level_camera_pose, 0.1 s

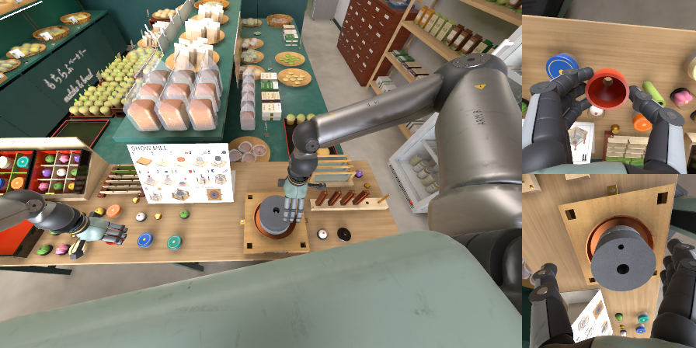R 115 605 287, 0 100 1, -6 1 -100, 126, tips 0 -82 141, 23 81 143, 0 81 143, -23 81 143. L -582 711 172, 1 100 0, -100 1 -2, 52, tips 0 33 145, 23 -29 146, 0 -36 147, -23 -29 146. Base. Camera 805, 0 83 55, 100 0 0
R529651322500600501494501400126t500500500i500500500m500500500r500500500 L354678293501600500400501498052t500500500i500500500m500500500r500500500 B500500500

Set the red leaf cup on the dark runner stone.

R540653326500600500502500400126i500501500r500501500 L366672296501600500400501498038t500490498i500501500m500513498r500502500
